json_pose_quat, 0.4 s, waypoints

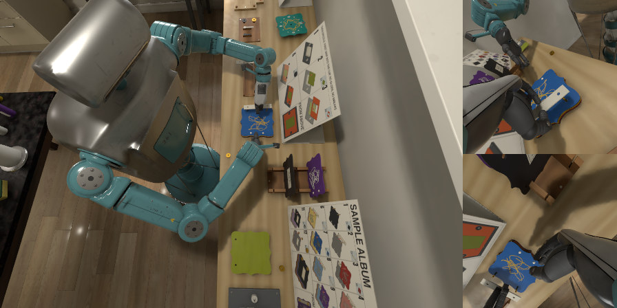R 410 123 913, -18 90 -40, 9 -40 -91, 14, tips 15 32 124, 21 61 125, 4 61 125. L 372 287 870, 0 0 -100, -28 96 0, 9, tips 18 -30 107, 18 -62 108, 6 -45 62. Base. Camera 472 -216 1718, -16 28 -95, 94 32 -6
{"right": {"position": [0.410, 0.123, 0.913], "rotation": [0.543, -0.834, -0.086, 0.054], "gripper": 0.014, "thumb": [0.015, 0.032, 0.124], "index": [0.021, 0.061, 0.125], "middle": [0.004, 0.061, 0.125]}, "left": {"position": [0.372, 0.287, 0.870], "rotation": [0.000, 0.143, -0.990, -0.001], "gripper": 0.009, "thumb": [0.018, -0.030, 0.107], "index": [0.018, -0.062, 0.108], "middle": [0.006, -0.045, 0.062]}, "base": [0.000, 0.000, 0.000]}

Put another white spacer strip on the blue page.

{"right": {"thumb": [0.015, 0.033, 0.124], "index": [0.021, 0.062, 0.125], "middle": [0.003, 0.062, 0.125]}, "left": {"position": [0.372, 0.288, 0.858], "rotation": [0.027, 0.135, -0.990, 0.007], "gripper": 0.000, "thumb": [0.018, -0.034, 0.105], "index": [0.019, -0.055, 0.105]}}
